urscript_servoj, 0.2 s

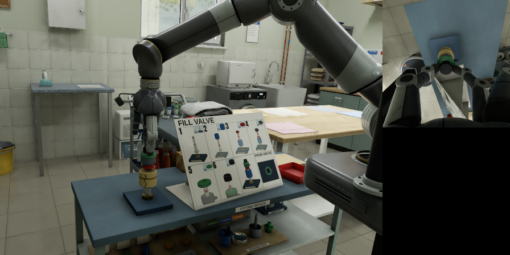R joints -55 39 2 78 -22 74 38, 419 535 978, 0 0 -100, 100 -3 0, 29, tips 0 -28 176, 30 123 159, 0 25 178, -30 120 161. Torso joints 737. Camera -482 702 1259, 92 -31 -23, -31 -95 5
servoj([-0.9585, 0.6848, 0.0338, 1.3556, -0.3898, 1.2970, 0.6684])
rq_move(206)
set_thumb([0.000, -0.028, 0.176])
set_index([0.030, 0.123, 0.159])
set_middle([0.000, 0.025, 0.178])
set_ring([-0.030, 0.120, 0.161])
set_torso([0.737])

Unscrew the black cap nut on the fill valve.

servoj([-0.9286, 0.6850, 0.0803, 1.3549, -0.4233, 1.2991, 0.4791])
rq_move(232)
set_thumb([0.000, -0.015, 0.172])
set_index([0.030, 0.115, 0.165])
set_middle([0.000, 0.008, 0.171])
set_ring([-0.030, 0.113, 0.167])
